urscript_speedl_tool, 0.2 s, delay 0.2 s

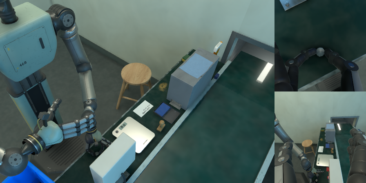R -198 641 462, 53 15 84, 85 -1 -53, 126, tips 0 -75 145, 23 74 147, 0 74 147, -23 74 147. L -199 1234 604, 15 90 -41, -94 0 -34, 17, tips 0 18 145, 23 -99 133, 0 -16 146, -23 -99 133. Camera 1253, 2 76 65, 100 -3 0

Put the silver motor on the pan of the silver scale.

speedl(in_tool([0.000, 0.000, 0.000, 0.00, 0.00, 0.00]), a=5) # right
rq_move(0) # right
set_thumb([0.000, 0.000, 0.000]) # right
set_index([0.000, 0.000, 0.000]) # right
set_middle([0.000, 0.000, 0.000]) # right
set_ring([0.000, 0.000, 0.000]) # right
speedl(in_tool([0.043, -0.009, -0.088, 0.00, 0.00, 0.00]), a=5) # left
rq_move(251) # left
set_thumb([0.000, 0.000, 0.000]) # left
set_index([0.000, 0.000, 0.000]) # left
set_middle([0.000, -0.010, 0.006]) # left
set_ring([0.000, 0.009, 0.006]) # left
